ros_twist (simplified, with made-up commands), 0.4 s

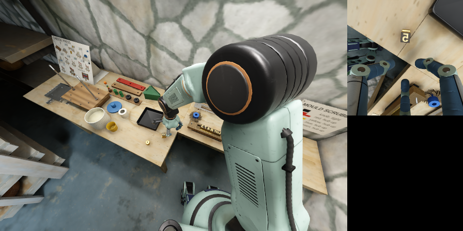R 339 280 87, -2 -4 -100, 98 -18 -2, 44, tips 0 -30 146, 26 15 147, -26 15 146. Base. Camera 41 221 717, 53 9 -84, 16 -99 0

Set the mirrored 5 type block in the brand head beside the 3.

twist: {linear: {x: -0.044, y: 0.111, z: -0.053}, angular: {x: 0.09, y: -0.04, z: 0.96}}
gripper: {position: 0.044}
thumb: {thumb_x: 0.000, thumb_y: 0.000, thumb_z: 0.000}
index: {index_x: 0.000, index_y: 0.000, index_z: 0.000}
middle: {middle_x: 0.000, middle_y: 0.000, middle_z: 0.000}
cmd_vel: {linear: {x: 0.000, y: 0.000}, angular: {z: 0.000}}
